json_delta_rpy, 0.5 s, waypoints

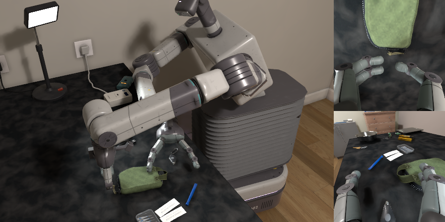R 544 471 39, 23 91 -35, 97 -24 0, 126, tips 0 -75 146, 12 74 147, -12 74 147. L 747 466 35, 0 0 -100, 7 100 0, 22, tips 0 20 129, 12 -19 130, -12 -19 131. Camera 787 1168 765, -25 -78 -57, -95 31 0

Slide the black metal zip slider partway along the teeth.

{"right": {"position": {"x": -2.4, "y": 0.5, "z": -6.8}, "rotation": {"roll": 0.1, "pitch": 2.1, "yaw": 0.0}, "grip": 0.93, "thumb": {"thumb_x": 0.0, "thumb_y": 0.1, "thumb_z": 0.1}, "index": {"index_x": 0.0, "index_y": -0.1, "index_z": 0.0}, "middle": {"middle_x": 0.0, "middle_y": -13.0, "middle_z": 4.9}}, "left": {"position": {"x": -1.9, "y": 0.8, "z": -1.3}, "thumb": {"thumb_x": 0.0, "thumb_y": 0.1, "thumb_z": 0.0}, "index": {"index_x": 0.0, "index_y": -0.3, "index_z": 0.1}, "middle": {"middle_x": 0.0, "middle_y": -0.3, "middle_z": 0.1}}}
